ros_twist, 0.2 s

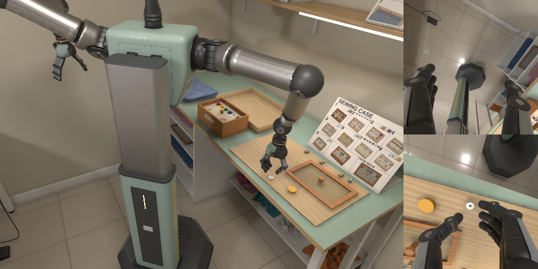R 100 -516 70, 1 1 -100, 40 92 1, 29, tips 0 -24 144, 23 23 147, 0 23 146, -23 22 146. L 197 526 371, 1 0 -100, 90 -43 1, 126, tips 0 76 145, 23 -74 147, 0 -74 147, -23 -74 147. Base. Camera -931 -437 917, 80 20 -56, 26 -97 2

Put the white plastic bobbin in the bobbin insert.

right_twist: {linear: {x: 0.000, y: 0.002, z: -0.013}, angular: {x: 0.00, y: 0.00, z: 0.00}}
right_gripper: {position: 0.029}
right_thumb: {thumb_x: 0.000, thumb_y: 0.000, thumb_z: 0.000}
right_index: {index_x: 0.000, index_y: 0.000, index_z: 0.000}
right_middle: {middle_x: 0.000, middle_y: 0.000, middle_z: 0.000}
right_ring: {ring_x: 0.000, ring_y: 0.000, ring_z: 0.000}
left_twist: {linear: {x: 0.002, y: 0.000, z: 0.000}, angular: {x: 0.00, y: 0.00, z: 0.00}}
left_gripper: {position: 0.126}
left_thumb: {thumb_x: 0.000, thumb_y: 0.000, thumb_z: 0.000}
left_index: {index_x: 0.000, index_y: 0.000, index_z: 0.000}
left_middle: {middle_x: 0.000, middle_y: 0.000, middle_z: 0.000}
left_ring: {ring_x: 0.000, ring_y: 0.000, ring_z: 0.000}
cmd_vel: {linear: {x: 0.000, y: 0.000}, angular: {z: 0.00}}
